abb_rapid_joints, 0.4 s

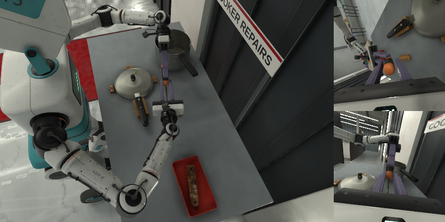R joints 72 52 -90 102 1 26 -110, 505 -10 163, 24 97 -7, 97 -24 3, 26. L joints 78 33 -68 74 -54 77 -158, 514 23 177, -18 -81 -56, 17 54 -83, 45. Torso joints 268. Base. Camera 301 -604 971, 17 48 -86, 95 -30 2
T_ROB_R: MoveAbsJ [71.5,52.5,-89.7,102.0,0.7,26.0,-110.3], vmax, fine, tool0;
T_ROB_R: g_MoveTo 26.4;
T_ROB_L: MoveAbsJ [78.2,33.1,-67.7,74.1,-53.8,77.2,-158.3], vmax, fine, tool0;
T_ROB_L: g_MoveTo 45.5;
Set_torso [267.6];
Set_base [0.0,0.0,0.0];

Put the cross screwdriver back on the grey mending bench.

T_ROB_R: g_MoveTo 0.0;
T_ROB_L: MoveAbsJ [78.6,33.6,-67.4,73.6,-53.5,78.1,-158.6], vmax, fine, tool0;
T_ROB_L: g_MoveTo 59.9;
